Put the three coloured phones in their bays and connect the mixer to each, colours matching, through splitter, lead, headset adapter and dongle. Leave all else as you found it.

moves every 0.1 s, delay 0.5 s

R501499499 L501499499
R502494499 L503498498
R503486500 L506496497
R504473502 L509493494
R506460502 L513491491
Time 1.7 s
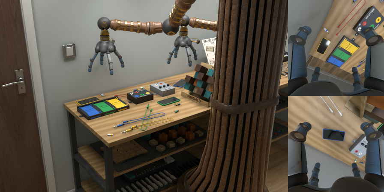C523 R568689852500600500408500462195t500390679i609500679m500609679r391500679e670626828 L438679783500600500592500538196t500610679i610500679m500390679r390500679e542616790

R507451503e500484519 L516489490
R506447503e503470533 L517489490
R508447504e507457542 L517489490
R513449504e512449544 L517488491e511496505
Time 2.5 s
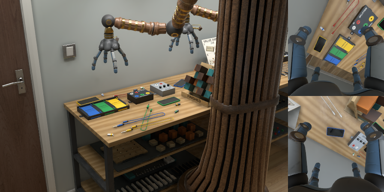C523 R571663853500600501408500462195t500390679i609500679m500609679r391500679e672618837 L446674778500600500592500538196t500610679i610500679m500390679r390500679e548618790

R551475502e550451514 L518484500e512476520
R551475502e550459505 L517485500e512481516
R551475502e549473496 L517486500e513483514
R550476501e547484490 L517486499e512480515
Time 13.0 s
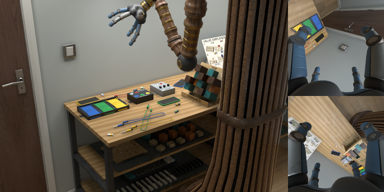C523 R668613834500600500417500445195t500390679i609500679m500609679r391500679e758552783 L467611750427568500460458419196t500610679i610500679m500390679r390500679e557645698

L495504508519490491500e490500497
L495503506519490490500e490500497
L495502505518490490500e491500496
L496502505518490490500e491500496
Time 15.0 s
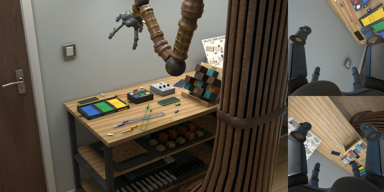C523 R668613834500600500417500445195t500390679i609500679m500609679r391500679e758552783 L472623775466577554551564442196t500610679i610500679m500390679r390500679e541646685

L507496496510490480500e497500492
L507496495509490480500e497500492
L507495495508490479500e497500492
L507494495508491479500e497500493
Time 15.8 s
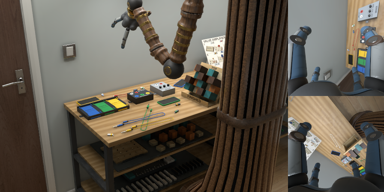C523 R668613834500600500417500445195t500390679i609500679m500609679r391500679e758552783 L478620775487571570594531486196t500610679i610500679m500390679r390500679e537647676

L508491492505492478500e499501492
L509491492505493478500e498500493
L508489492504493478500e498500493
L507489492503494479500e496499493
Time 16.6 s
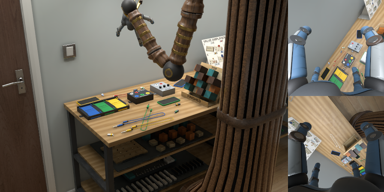C523 R668613834500600500417500445195t500390679i609500679m500609679r391500679e758553783 L486613771510557581593465514196t500610679i610500679m500390679r390500679e537648669

L494492495494498495500e468490488
L493496497494500500500e467488488
R500499498 L493499500493501504500e468488489
L495501502493503507500e469487491
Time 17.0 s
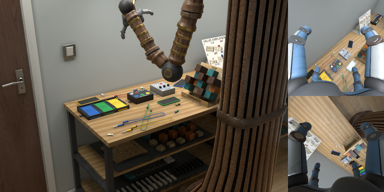C523 R668613834500600500417500445195t500390679i609500679m500609679r391500679e758553783 L489608768519551584575438521196t500610679i610500679m500390679r390500679e534647666

L498504505494505509500e471486492
L501508508494508510500e473486492
L504511510494511510500e473485494
L509515513495513511500e474485496
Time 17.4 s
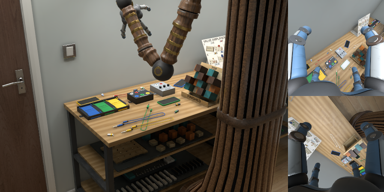C523 R668613834500600500417500445195t500390679i609500679m500609679r391500679e758553783 L487605767520557580569434530196t500610679i610500679m500390679r390500679e521643661

L514521516495516512500e476486497
L518525516496519513500e478485499
L520527514496520512500e480486500
L521529512496520511500e481487501
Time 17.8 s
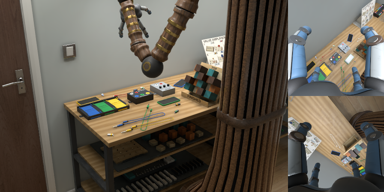C523 R668613834500600500417500445195t500390679i609500679m500609679r391500679e758553783 L487607769518567572579446531196t500610679i610500679m500390679r390500679e508637657

L521531510496521510500e482487502
L520532507496520510500e483487502
L518533503496519509500e484487501
L516533499496519508500e484487500
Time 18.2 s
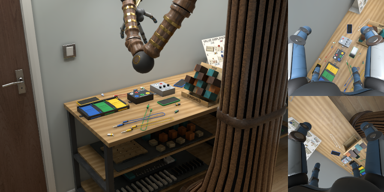C523 R668613834500600500417500445195t500390679i609500679m500609679r391500679e758553783 L493617776521576561593464513196t500610679i610500679m500390679r390500679e497631656

L513532495496518508500e484486500
L509530491496517508500e484485500
L506526487495515507500e484484499
L502520484495512506500e484483498
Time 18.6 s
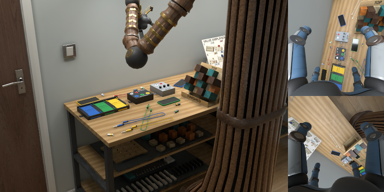C523 R668613834500600500417500445195t500390679i609500679m500609679r391500679e758553783 L502631781525584549597481484196t500610679i610500679m500390679r390500679e489625656

L497514482495509506500e484483496
L494509481495506505500e485483496
L492505480495505504500e486483495
L491502479495504504500e487483494
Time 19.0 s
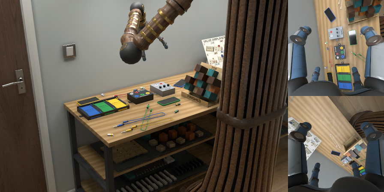C523 R668613834500600500417500445195t500390679i609500679m500609679r391500679e758553783 L508646779525590536590491458196t500610679i610500679m500390679r390500679e482619656

L490500479495502504500e488484494
L490498479495501504500e489484494
L490495480495500503500e490484494
L490494480495500503500e490485494
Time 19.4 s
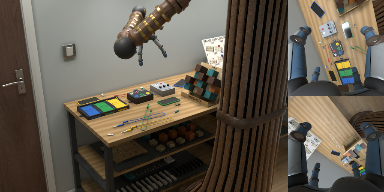C523 R668613834500600500417500445195t500390679i609500679m500609679r391500679e758553783 L507654772521594526584496446196t500610679i610500679m500390679r390500679e476612653

L490494480496499503500e491485493
L491493481496499503500e492486493
L491493481496499503500e492486494
L492494482496498503500e493487494
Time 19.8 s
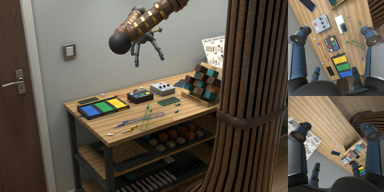C523 R668613834500600500417500445195t500390679i609500679m500609679r391500679e758553783 L503654763516597518582498443196t500610679i610500679m500390679r390500679e471604650

L492493483497498502500e494487494
L493493484497499502500e494488495
L494494484497499502500e495489496
L494494486497499502500e495490496
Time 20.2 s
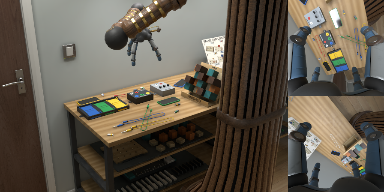C523 R668613834500600500417500445195t500390679i609500679m500609679r391500679e758552783 L498652755511599512583498444196t500610679i610500679m500390679r390500679e467598645

L494494487497498502500e496490497
L495495487497498502500e496491497
L496495488498499502500e497492497
L497495490498499501500e497493497
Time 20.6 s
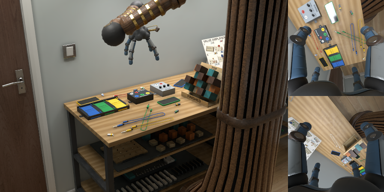C523 R668613834500600500417500445195t500390679i609500679m500609679r391500679e758553783 L495649748507599508584499446196t500610679i610500679m500390679r390500679e464592642

L497496491498499501500
L497497492
L498497493499500501500
L498497494499499501500
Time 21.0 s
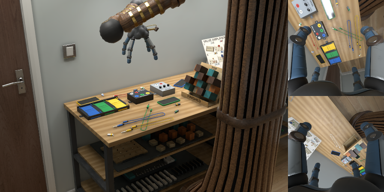C523 R668613834500600500417500445195t500390679i609500679m500609679r391500679e758552783 L492647742503600504585499448196t500610679i610500679m500390679r390500679e463588639

L499498495499499501500
L499498496
hold
hold
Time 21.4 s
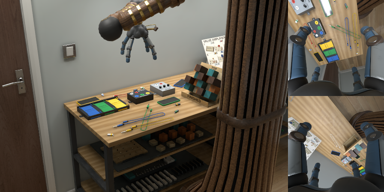C523 R668613834500600500417500445195t500390679i609500679m500609679r391500679e758552783 L490645738501600501586500449196t500610679i610500679m500390679r390500679e462586637

L500500498
hold
hold
hold
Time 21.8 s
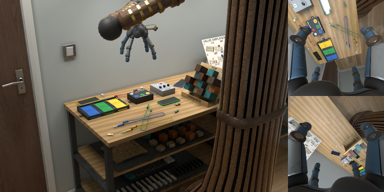C523 R668613834500600500417500445195t500390679i609500679m500609679r391500679e758552783 L490644736500600500586500450196t500610679i610500679m500390679r390500679e462585636

Li506500498r494500498
Li516500493r484500493
Li526500486r474500486
Li528500483r472500483
Li519500487r481500487
Li512500491r488500491
hold
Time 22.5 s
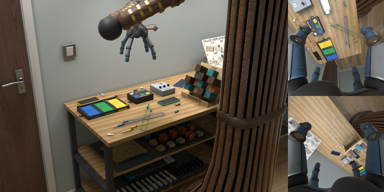C523 R668613834500600500417500445195t500390679i609500679m500609679r391500679e758552783 L490644736500600500586500450196t500610679i613500678m500390679r387500678e462585636

hold
hold
R500502498e499503502 L500502499e498500502
R500507498e499508502 L500507499e498504502
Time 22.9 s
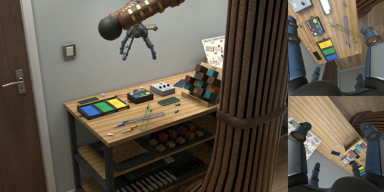C523 R668613834500600500417500445195t500390679i609500679m500609679r391500679e758552783 L490644736500600500586500450196t500610679i642500661m500390679r358500661e462585636

R500512499e499513502 L500512499e499512502
R500516499e499517502 L500517499e499518502
R500520499e499521502 L501521498e500521501
R500524499e499524501 L500524498e501523501
R500525498e499524501 L500525499e501523501
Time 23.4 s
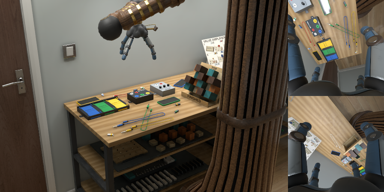C523 R668614834500600500417500445195t500390679i609500679m500609679r391500679e758553783 L490645736500600500586500450196t500610679i646500658m500390679r354500658e462585636

R500522498e499522501 L501522499e500522502
R500519499e499520502 L501520498e500520502
R501517499e499519502 L500518498e499519502
R500519498e499521502 L500520499e500521502
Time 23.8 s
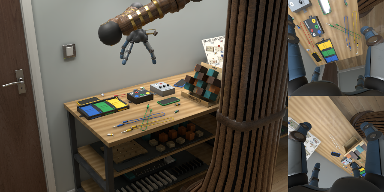C523 R668621834500600500417500445195t500390679i609500679m500609679r391500679e758560783 L490652736500600500586500450196t500610679i646500658m500390679r354500658e462592636

R500519498e499520502 L500520499e500521502
R500520499e499520502 L500520499e500520502
R500518499e499519502 L500519499e499519502
R500519498e499520502 L500519498e499520502
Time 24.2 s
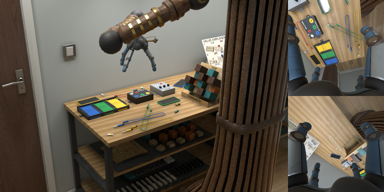C523 R668632834500600500417500445195t500390679i609500679m500609679r391500679e758571783 L490663736500600500586500450196t500610679i646500658m500390679r354500658e462602636

R500521498e499522501 L500521498e500522501
R500521499e499522501 L500521499e500522501
R500519499e499520502 L500520499e500520502
R500518499e499519502 L500518499e499519502
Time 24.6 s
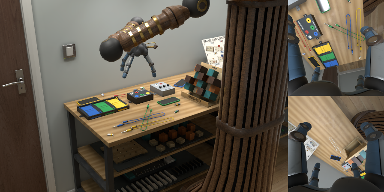C523 R668641834500600500417500445195t500390679i609500679m500609679r391500679e758580783 L490672736500600500586500450196t500610679i646500658m500390679r354500658e462611636

R501519499e499520502 L500520499e499520502
R501520499e499521501 L501520499e500522502
R500519498e499521501 L501520499e500521501
R500518498e499519502 L500518498e499519501
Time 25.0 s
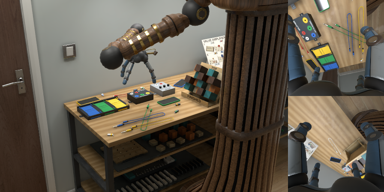C523 R668650834500600500417500445195t500390679i609500679m500609679r391500679e758589783 L490681736500600500586500450196t500610679i646500658m500390679r354500658e462620636

R500515499e499517503 L499515498e498518502
R500510499e499513503 L500510499e498514502
Re499507502 L500505499e499507502
L500501499
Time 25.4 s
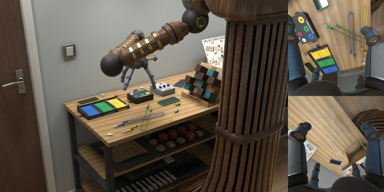C523 R668659834500600500417500445195t500390679i609500679m500609679r391500679e758598783 L490690736500600500586500450196t500610679i646500658m500390679r354500658e462629636

hold
hold
hold
L504497505t500496500m500503500
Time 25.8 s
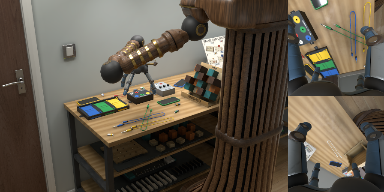C523 R668666834500600500417500445195t500390679i609500679m500609679r391500679e758605783 L490697736500600500586500450196t500610679i646500658m500390679r354500658e461637636

L510492511t500491500m500509500e494496519
L517487520t500488500m500512500e485480533
L522482528t500490500m500511500e483477544
L525479533t500493500m500511500e489487551
L527478535t500495500m500511500e490481554
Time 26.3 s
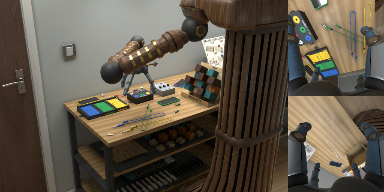C523 R668666834500600500417500445195t500390679i609500679m500609679r391500679e758606783 L490697736500600500586500450196t500610679i646500658m500390679r354500658e461637636

L528477535t500495500m500511500e490472555
L527477535t500494500m500511500e496478555
L527477535t500493500m500511500e502487553
L527478535t500492500m500511500e506491552
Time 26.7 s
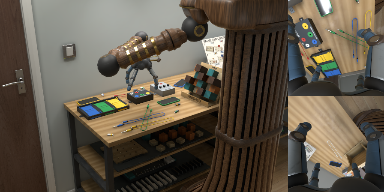C523 R668666834500600500417500445195t500390679i609500679m500609679r391500679e758606783 L497692745500600500586500450175t500597679i646500658m500403679r354500658e456631650

L527478535t500492500m500512500e507486551
L527480535t500492500m500512500e507468551
L526484536t500492500m500512500e511470550
L526489538t500492500m500512500e515486546
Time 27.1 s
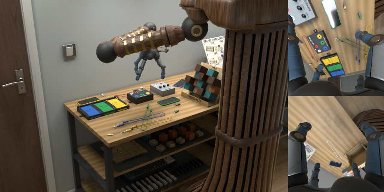C523 R668666834500600500417500445195t500390679i609500679m500609679r391500679e758606783 L509682761499600499587500450155t500590679i646500658m500416679r354500658e453622674

L526494540t500492500m500512500e520496546
L525498541t500491500m500505500e522498544
L525500541t500489500m500506500e524499542
L525500541t500488500e526498541
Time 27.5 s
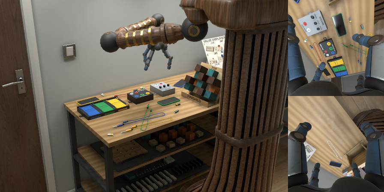C523 R668666834500600500417500445195t500390679i609500679m500609679r391500679e758606783 L521672778500600499587500450131t500580679i646500658m500429679r354500658e456613698

L526500541t500488500e528497540
L526500541t500490498i499500501m500516496r502500501e530498538
L525499541t500498500i500500499m500501500r500500499e532497537
L524501541t500499500r499500499e533496535
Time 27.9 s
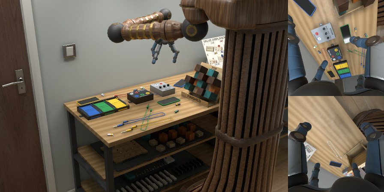C523 R668666834500600500417500445195t500390679i609500679m500609679r391500679e758606783 L533669796500600499586500450108t500570679i646500658m500442679r354500658e464608719

L523506539i501500499
L520514535
L517526529m500498500
L514535524e527515517
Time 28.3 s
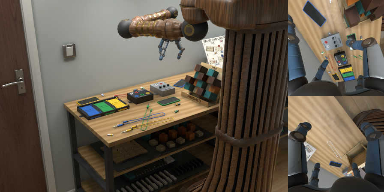C523 R668666834500600500417500445195t500390679i609500679m500609679r391500679e758605783 L545669815500600499587499450088t500555679i646500658m500448679r355500658e477607737

L512541521e527522514
L510543520e528527512
L511545519e529525511
L511545519e531519513
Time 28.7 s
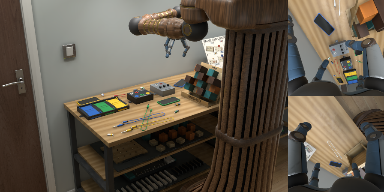C523 R668666834500600500417500445195t500390679i609500679m500609679r391500679e758606783 L556673833500600498586499450088t500554679i647500657m500447679r354500657e492606751

L510544519
L510542517
L507537513
L504530509
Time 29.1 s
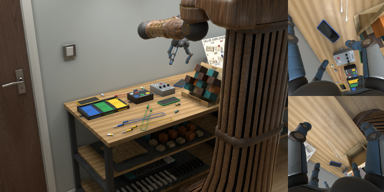C523 R668666834500600500417500445195t500390679i609500679m500609679r391500679e758605783 L563690843500600498587499450089t500554679i646500657m500446679r354500657e505615757

L501520504
L499511500
L498504499
hold
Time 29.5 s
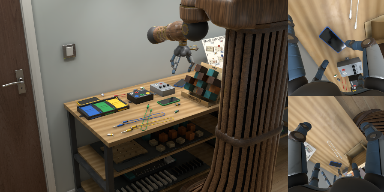C523 R668666834500600500417500445195t500390679i609500679m500609679r391500679e758605783 L569709853500600499587499450089t500554679i646500657m500446679r354500657e519623762

hold
hold
hold
hold
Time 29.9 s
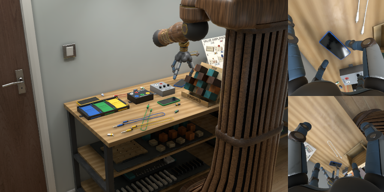C523 R668666834500600500417500445195t500390679i609500679m500609679r391500679e758605783 L571719856500600499586499450089t500554679i646500657m500446679r354500657e525628763

L499499498
hold
hold
hold
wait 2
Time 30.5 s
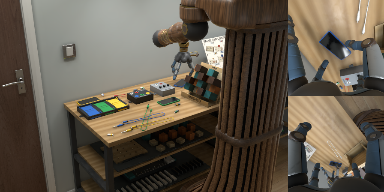C523 R668666834500600500417500445195t500390679i609500679m500609679r391500679e758606783 L570719856500600500586500450089t500554679i646500657m500446679r354500657e525628763

hold
L498504497
L496511496
L496515496500501500500e506504501
L498516497
L499515499
L500514498
L500509498
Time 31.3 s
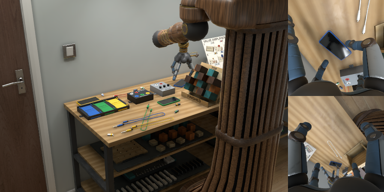C523 R668666834500600500417500445195t500390679i609500679m500609679r391500679e758606783 L570721855500600500586500450089t500554679i646500657m500446679r354500657e525629763

L499505498
hold
hold
hold
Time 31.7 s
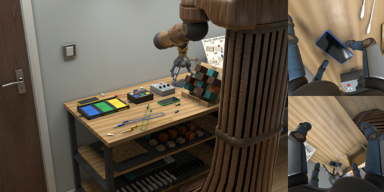C523 R668666834500600500417500445195t500390679i609500679m500609679r391500679e758606783 L569728855500600499586500449089t500554679i646500657m500446679r354500657e527631762

L500500498
L500502498
L500503499
L500503499
L500503498
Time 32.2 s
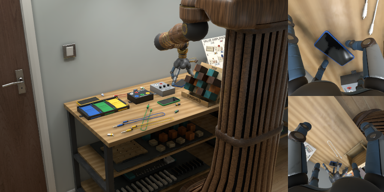C523 R668666834500600500417500445195t500390679i609500679m500609679r391500679e758606783 L569730855500600500586500449089t500554679i646500657m500446679r354500657e528633762

L500503498
L500504498
L500499498
hold
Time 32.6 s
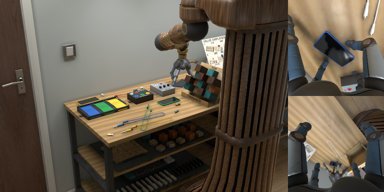C523 R668666834500600500417500445195t500390679i609500679m500609679r391500679e758606783 L569732855500600500586500449089t500554679i646500657m500446679r354500657e528633762

hold
hold
hold
hold
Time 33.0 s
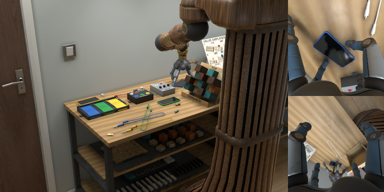C523 R668666834500600500417500445195t500390679i609500679m500609679r391500679e758606783 L569733855500600500586500449089t500554679i646500657m500446679r354500657e529634762

Lt500497500m500502500
Lt500492500m500508500
L500500498t500488500m500512500
Lt500488500m500512500
L500501498t500488500m500512500
Lt500498499m500502499
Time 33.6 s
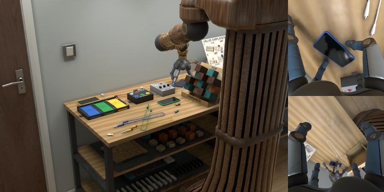C523 R668666834500600500417500445195t500390679i609500679m500609679r391500679e758606783 L569733855500600500586500449089t500554679i646500657m500446679r354500657e528634762

Lt500494497i495500504m500511496r505500504
Lt500488494i493500506m500519492r507500506
Lt500486494i492500506m500522491r508500506
L500500498t500485494i492500506m500522492r508500506
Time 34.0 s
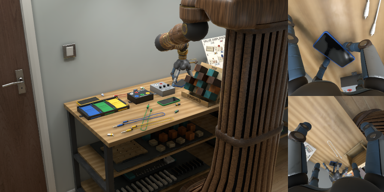C523 R668666834500600500417500445195t500390679i609500679m500609679r391500679e758606783 L569732855500600500586500449069t500544679i646500657m500455679r354500657e528634762

Li492500506r508500506
Li492500505r508500505
L499501498i492500505r508500505
Li492500505r508500505
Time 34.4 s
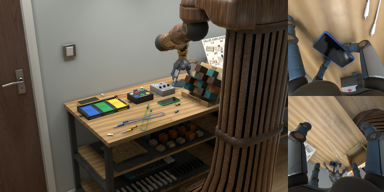C523 R668666834500600500417500445195t500390679i609500679m500609679r391500679e758606783 L569733855500600500586500449065t500542678i643500660m500457678r357500660e529634762

Li492500505r508500505
Li491500505r508500505
Li491500504r509500504
Li493500504r508500504
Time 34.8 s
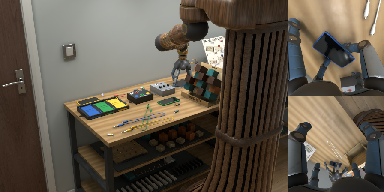C523 R668666834500600500417500445195t500390679i609500679m500609679r391500679e758606783 L569733855500600500586500449064t500541678i633500667m500457678r367500667e529634762

hold
hold
L500500498
L500498498
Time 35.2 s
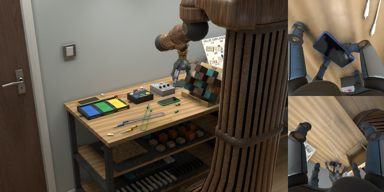C523 R668666834500600500417500445195t500390679i609500679m500609679r391500679e758606783 L569733855500600500586500449064t500541678i623500673m500457678r377500673e528634762

L500494498
L499489499
L498482498
L496477496500499500500
